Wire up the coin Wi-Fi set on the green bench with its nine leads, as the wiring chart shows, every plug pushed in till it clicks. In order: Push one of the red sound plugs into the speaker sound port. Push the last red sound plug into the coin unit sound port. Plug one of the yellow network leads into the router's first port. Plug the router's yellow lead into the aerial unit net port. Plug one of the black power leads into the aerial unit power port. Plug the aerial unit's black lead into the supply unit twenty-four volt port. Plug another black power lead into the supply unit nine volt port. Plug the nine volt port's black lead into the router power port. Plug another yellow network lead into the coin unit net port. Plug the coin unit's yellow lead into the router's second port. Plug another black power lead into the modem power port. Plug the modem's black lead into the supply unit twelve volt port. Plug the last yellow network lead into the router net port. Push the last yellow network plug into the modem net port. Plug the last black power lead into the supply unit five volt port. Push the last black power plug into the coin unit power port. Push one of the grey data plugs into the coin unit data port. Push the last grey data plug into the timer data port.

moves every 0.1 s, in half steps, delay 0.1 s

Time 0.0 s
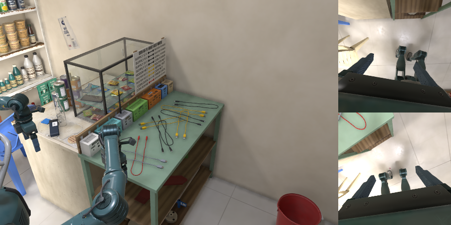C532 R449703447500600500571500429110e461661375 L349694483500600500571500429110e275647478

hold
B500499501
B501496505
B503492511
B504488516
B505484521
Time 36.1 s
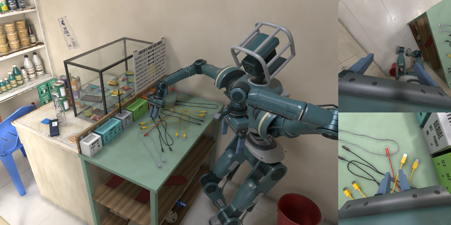C532 R475736604476591465418500557022e553670658 L562661449500600500472500596110e630614417

R477516446500494500500
R489512469
R495504488
hold
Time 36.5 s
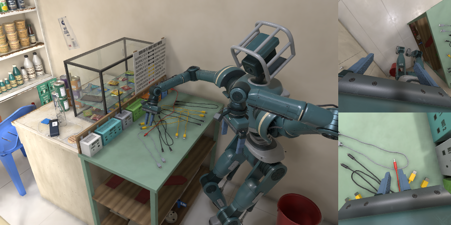C532 R470739591480591464414501551022e544677651 L562661449500600500472500596110e630614417

hold
R498502498500500500497
R491514487
R484528475498498502500
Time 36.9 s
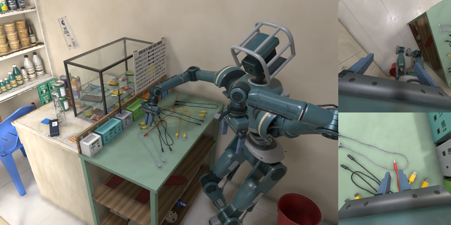C532 R470740591479591464414501551019e543678650 L562661449500600500472500596110e630614417

R481538471
R484544475
R488542481
R493536491
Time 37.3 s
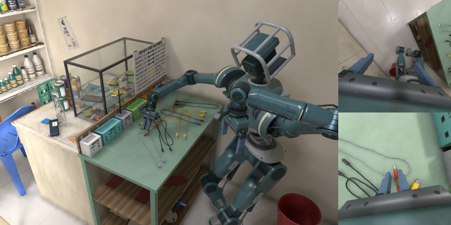C532 R466747585479590463413501550019e540683646 L562661449500600500472500596110e630614417

R498528496
R500520500
R504510506
R507504513
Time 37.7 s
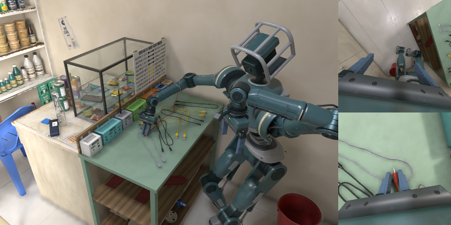C532 R465753584479590463414500550019e539686643 L562661449500600500472500596110e630614417

R507504511
R502508504500502500480
R500508500
R500506500500500500500
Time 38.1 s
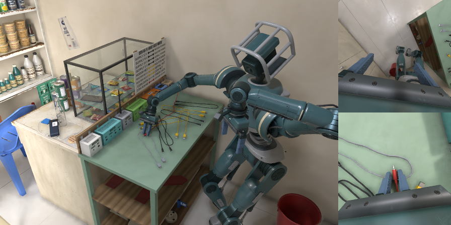C532 R466754586478590463414500551015e540685645 L562661449500600500472500596110e630614417

hold
hold
hold
R499494492
R494482482
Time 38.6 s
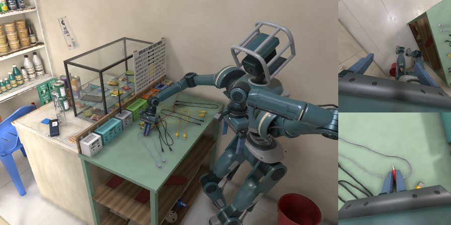C532 R466754586478590463414500551009e540686644 L562661449500600500472500596110e630614417

R483466469
R479456466
R489448485
R503444514500504500500
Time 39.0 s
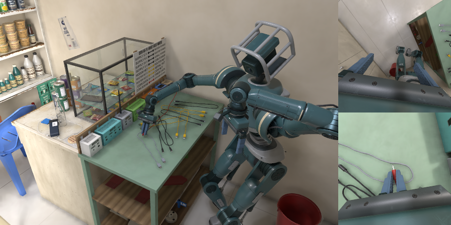C532 R463747580478590463414500551009e537684642 L562661449500600500472500596110e630614417

R521446552500516500500
R533454583500528500500
R543472605500540500500
R546488616498550500500
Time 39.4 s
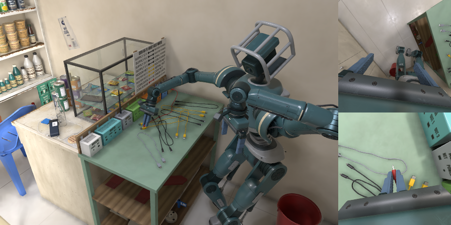C532 R468736593473590467423500563009e548674654 L562661449500600500472500596110e630614417

R546496620498558500500
R546500620500564498500
R549500622500568498500
R549502622500568500500
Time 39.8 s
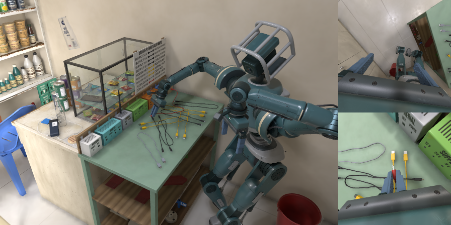C532 R477735616462590479452500588009e561662662 L562661449500600500472500596110e630614417

R551502626500570500500e561436513
R551502626500570500500e555450507
R549502624500566500500
R549504626502562498500
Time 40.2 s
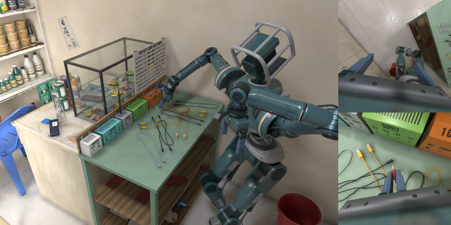C532 R489735646456590502507501600009e576646665 L562661449500600500472500596110e630614417

R539514625502556498500
R525526622500548500500
R494540597500532500500
R466548569500520500500
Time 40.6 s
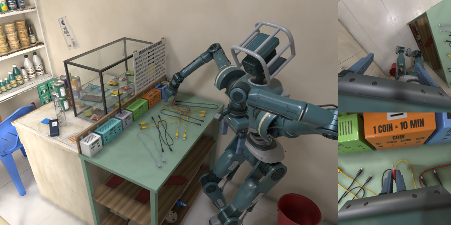C532 R496738669460590517541501591009e578643665 L562661449500600500472500596110e630614417

R457540542
R464522525502502500500
R477508514
R486504505
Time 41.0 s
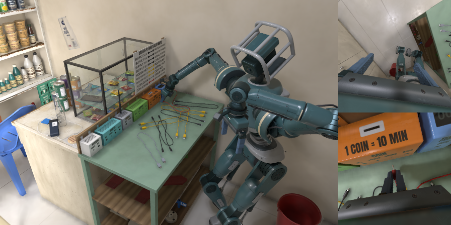C532 R490746681462590521550501587009e571652665 L562661449500600500472500596110e630614417

hold
hold
hold
R500498502500500502500
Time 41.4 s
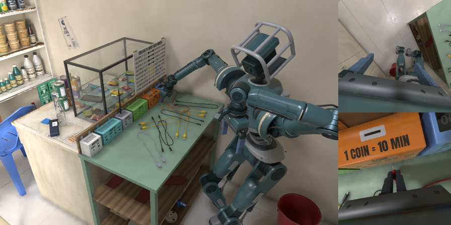C532 R488746681462590521550500587009e570653665 L562661449500600500472500596110e630614417

R495498506503500506500
R491500509505500510500
R489500507505500508500
R490500505
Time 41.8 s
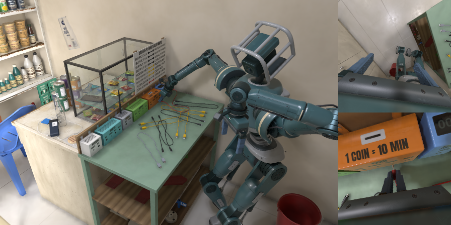C532 R486746683457587524549501587009e570653665 L562661449500600500472500596110e630614417

R490500505
R488500505
R488498505
R486498505500500502500
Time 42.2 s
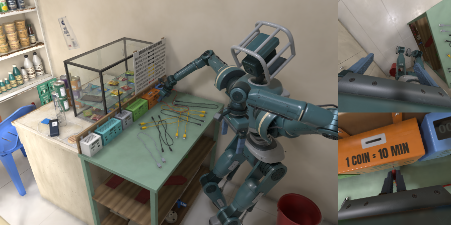C532 R485746684458587524550500587009e569654665 L562661449500600500472500596110e630614417

R485498507500500504500
R484496505
R483496508503500506500
R479494510
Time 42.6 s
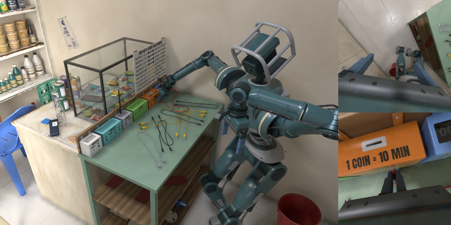C532 R484746685458587524550500587009e568656664 L562661449500600500473500596110e630614417

R477494512
hold
R483492508503498506500
hold
hold
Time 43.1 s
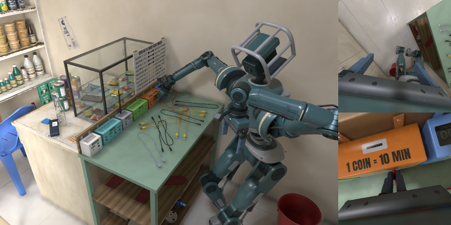C532 R483746685458587524550500587009e567656664 L562661449500600500472500596110e630614417

R490496505500500504500
R498498502500500502513
R500498500500500500500
hold
hold
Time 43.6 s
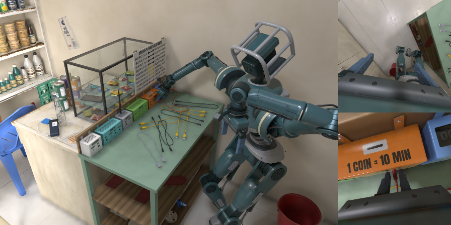C532 R483746685458587524550500587022e567656664 L562661449500600500472500596110e630614417

R504498500500500500504
R517478492
R534458481
R557448467
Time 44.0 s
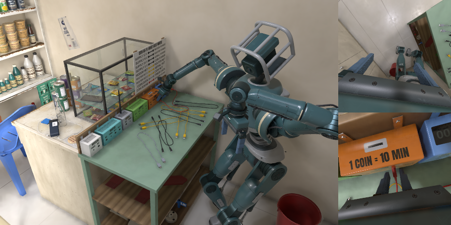C532 R485743684458587524550500587026e569654665 L562661449500600500472500596110e630614417

R575454457
R579466457e562442497
R571480462500500500500
R540492476
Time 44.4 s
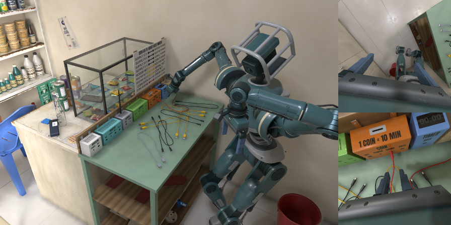C532 R502734674457587525550500587026e583639664 L562661449500600500472500596110e630614417

R515500491
hold
hold
B500500501
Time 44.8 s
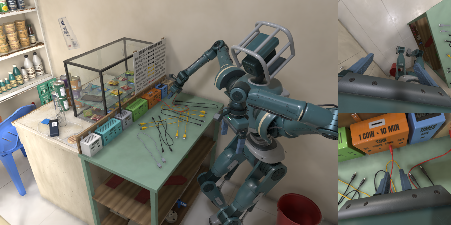C532 R504734673458587524550500587026e585638664 L562661449500600500472500596110e630614417

B500500509
B501501525
B502501542
B503502556
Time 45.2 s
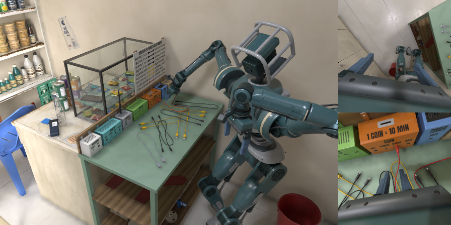C532 R495734665456587521544500590026e576638661 L568661445500600500466500594110e638614418

B503502563
B503502565
B503501561
B503501553
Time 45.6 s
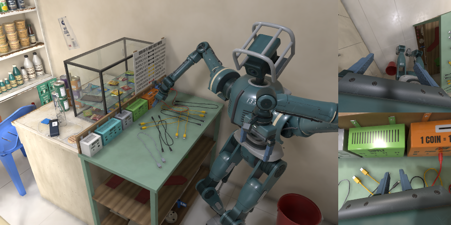C532 R474734642453587514528500596026e558638653 L583661437500600500451500587110e654614421

B502501539
B501501521
hold
hold
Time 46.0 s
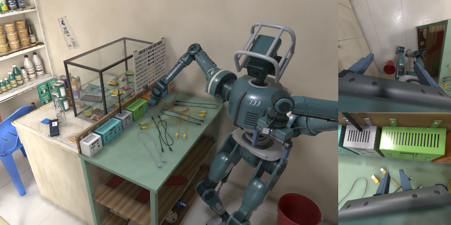C532 R464734627452587509519500598026e543638645 L593661434500600500442500582110e667614426

hold
hold
R500498500
hold
hold
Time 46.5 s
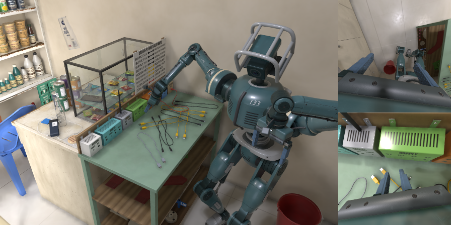C532 R464734627452587509519500598026e544638645 L593661434500600500443500582110e667614426

hold
R504508474500482498500
R509514447500462496500
R512518435499446492500
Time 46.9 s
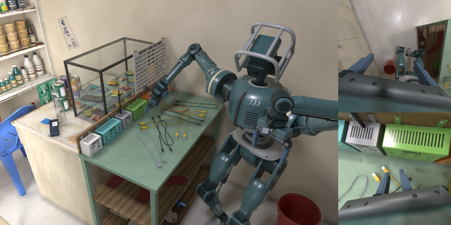C532 R465735623452588505510500600026e543638645 L593661434500600500443500582110e667614426

R512518435499440492500
R513518437499444494500
R511516445502458496500
R507510465502476498500
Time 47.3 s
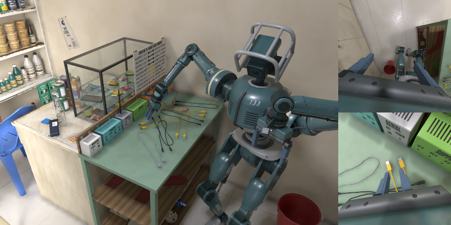C532 R468739609459590486467500594026e539638643 L593661434500600500443500582110e667614426

R505504486500490498500
R502500496
hold
hold
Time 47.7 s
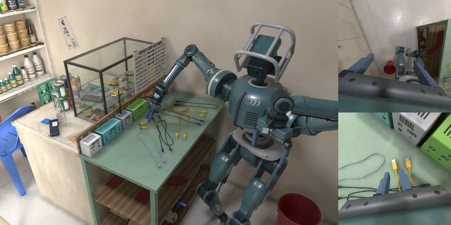C532 R468739607460590484463500593026e538639642 L593661434500600500443500582110e667614426

R488518495
R477534492
R475544490
R479546492
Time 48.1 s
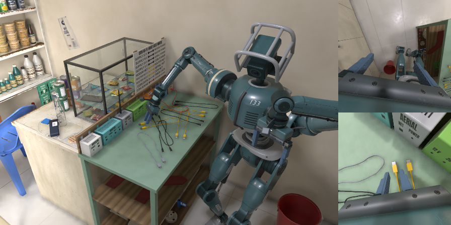C532 R465744605460590484463500593026e535643642 L592661434500600500443500582110e667614426

R488544495
R492538499
R496528498
R498520500500500500473
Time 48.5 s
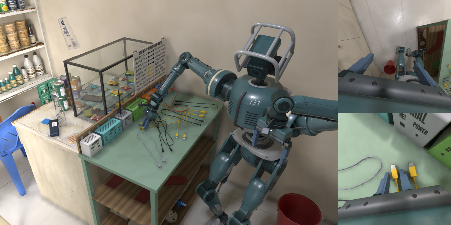C532 R462753604460590484463500593026e530650641 L593661434500600500443500582110e667614426

R500510500
hold
hold
hold
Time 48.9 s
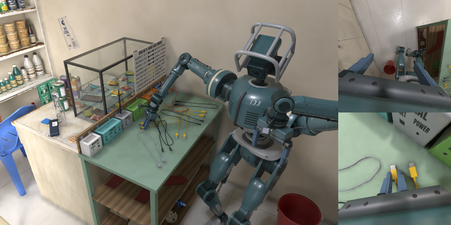C532 R462754604460590484463500593014e529651640 L593661434500600500443500582110e667614426

hold
R500478498
R497448494500504498500
R490420483500516500500
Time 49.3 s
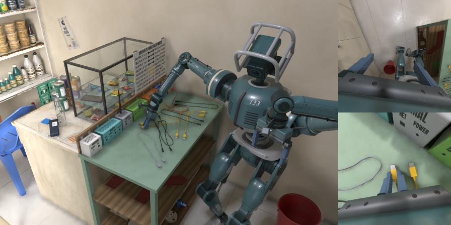C532 R462751604460590484463500593014e530650640 L592661434500600500443500582110e667614426

R485412467500532500500
R469436440500548500500
R454464414500560500500
R445486398500566502500
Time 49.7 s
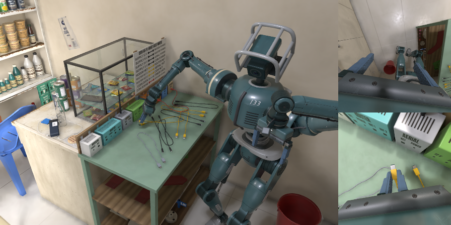C532 R456735592458591498496501600014e528653639 L593661434500600500443500582110e667614426

R441496401500568502500
R433514415500564502500e418614405
R424532434502556500500
R427546470502538500500
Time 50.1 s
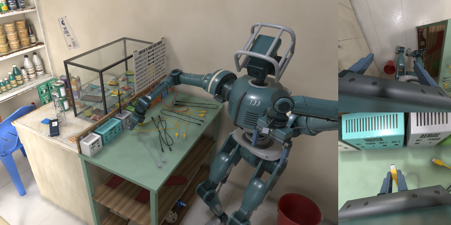C532 R442738573462591517541500591014e511677621 L593661434500600500443500582110e667614426

R436554501500520500500
R445542519500508502500
R460524520
R477512514
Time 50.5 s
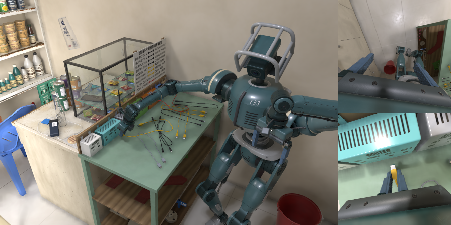C532 R430746575464591521550500587014e507684611 L592661434500600500443500582110e667614426

R489504509
R496502504
hold
hold
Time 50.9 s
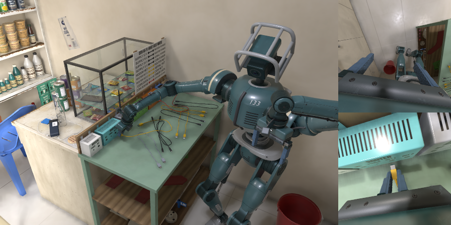C532 R429747576463591521550500587014e507684610 L593661434500600500443500582110e667614426

hold
hold
R498500502
R494500504
R490498505
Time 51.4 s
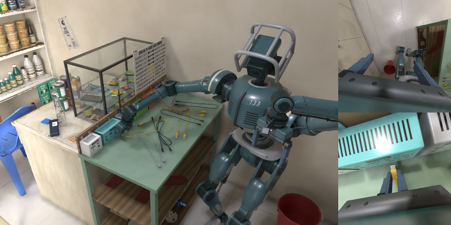C532 R428747576463591521550500587014e507684610 L593661434500600500443500582110e667614426

R490498503
R490498505
R490500505
R490500505
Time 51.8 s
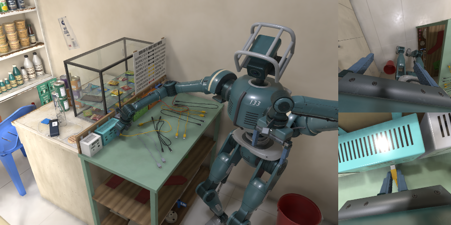C532 R426747577463591521550500587014e506684610 L593661434500600500443500582110e667614426

R490500505
R489496507500500502500
R487496507502500504500
R483496510
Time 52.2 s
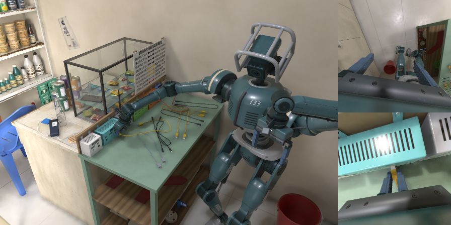C532 R425747578463591521550500587014e506684609 L593661434500600500443500582110e667614426

R483494510
R481492512501500506500
hold
R483492510
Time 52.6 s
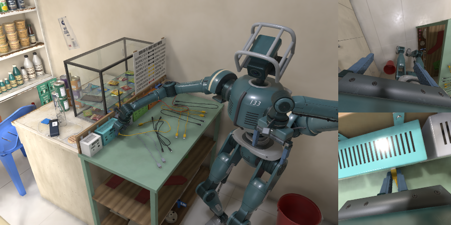C532 R423747579463591521550500587014e505684608 L593661434500600500443500582110e667614426

R489492507503500506500
hold
hold
hold
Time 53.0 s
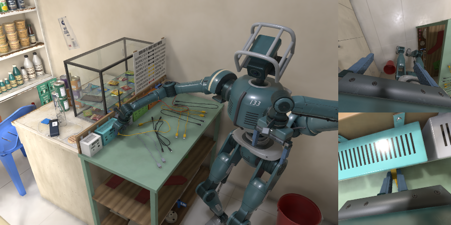C532 R423747579463591521550500587014e505684608 L593661434500600500443500582110e667614426

hold
R494496503500500502500
R500500500500500500513
hold
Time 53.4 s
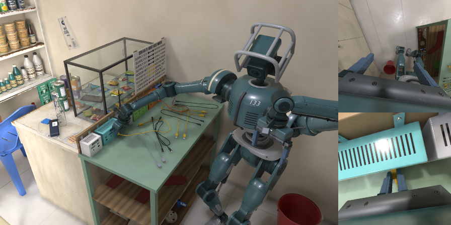C532 R423747579464591521550500587014e505684608 L593661434500600500443500582110e667614426

hold
hold
R504498500
R517478492
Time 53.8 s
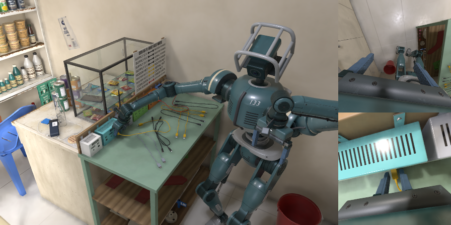C532 R423747579463591521550500587027e505684608 L592661434500600500443500582110e667614426

R533456481
R558446469
R575452459
R577466459
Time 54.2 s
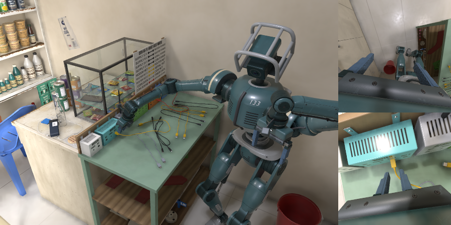C532 R433738574463591521549500587027e507681613 L593661434500600500443500582110e667614426

R565478464e505486516
R540490476
R517496488
hold
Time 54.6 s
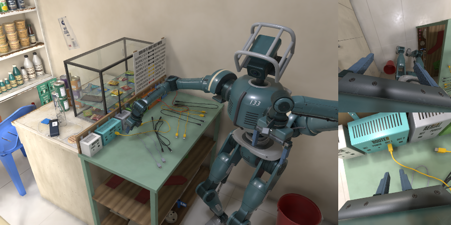C532 R444734567463590521550500587027e508679616 L593661434500600500443500582110e667614426

hold
hold
R512502525500488500500
R525502552500474500500
R535502575500454500500
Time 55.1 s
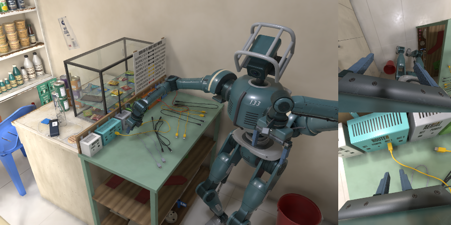C532 R445734569463591520547500588027e509678618 L592661434500600500443500582110e667614426

R539504583498440498500
R539506585500432498500
R535504581500428498500
R528502574500434498500
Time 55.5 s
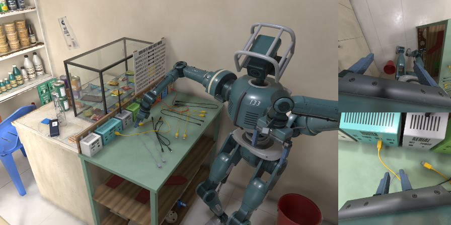C532 R453735586458591503508500600027e523660636 L593661434500600500443500582110e667614426

R522500568498440500500
R518504565498446500500
R512506565500450500500
R510508565500454500500e527504516
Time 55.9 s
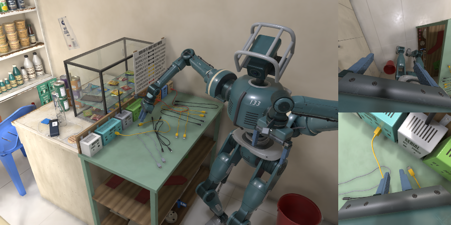C532 R458735601461591484463500593027e534644642 L593661434500600500443500582110e667614426

R507512562498460500500e523516516
R507518556498468500500e515516511
R508520545500478500500
R504512526
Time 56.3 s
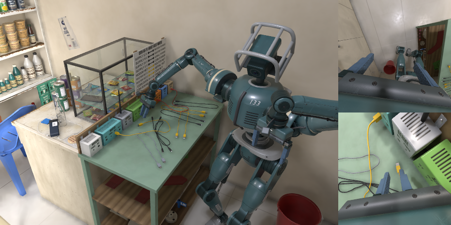C532 R460738617467590473437500578027e539647645 L593661434500600500443500582110e667614426

R501506510502496500500
hold
hold
hold
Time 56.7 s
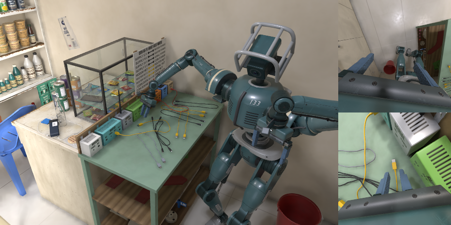C532 R460739619468590472435500576027e539647645 L593661434500600500443500582110e667614426

R493516493500504500500
R485532483500506500500
R480544482500506500500
R483546485500506500500
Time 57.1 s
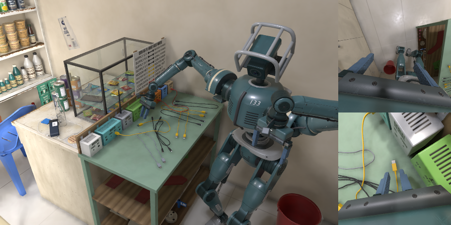C532 R459743617467590473436500577027e536649644 L593661434500600500443500582110e667614426

R489544489
R493538493
R498528498
R500518500500500500473
